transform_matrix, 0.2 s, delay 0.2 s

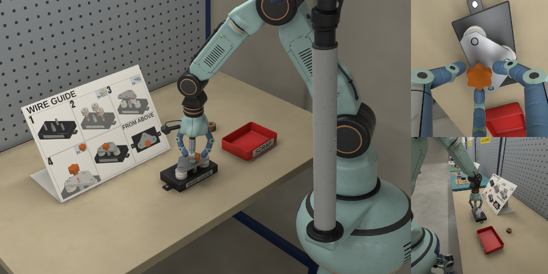R 401 139 89, 0 1 -100, 58 -81 0, 45, tips 0 -31 146, 26 15 146, -26 15 146. Base. Camera -558 1183 1046, 56 -64 -53, -76 -66 -1
matrix: 0.812 0.583 0.003 0.401 0.583 -0.812 0.006 0.139 0.006 -0.003 -1.000 0.089; gripper: 0.045; thumb: 0.000 -0.031 0.146; index: 0.026 0.015 0.146; middle: -0.026 0.015 0.146
base: 0.000 0.000 0.000

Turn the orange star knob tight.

matrix: 0.027 1.000 0.005 0.402 1.000 -0.027 0.001 0.139 0.001 0.005 -1.000 0.089
